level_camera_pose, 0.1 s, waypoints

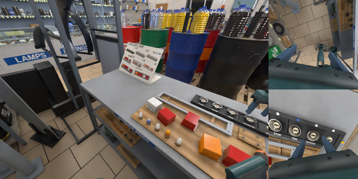R 623 403 372, 0 100 0, 97 0 -24, 56. L -449 127 169, 1 100 0, 96 -1 27, 110. Base. Head -16 35. Camera 483, 0 57 82, 100 0 0
R656601343500600500597500476056 L388532292501600500596499527110 B500500500 E500500

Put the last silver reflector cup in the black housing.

R656597343501600501597499477056 L388532292500600500596500528110 E497501
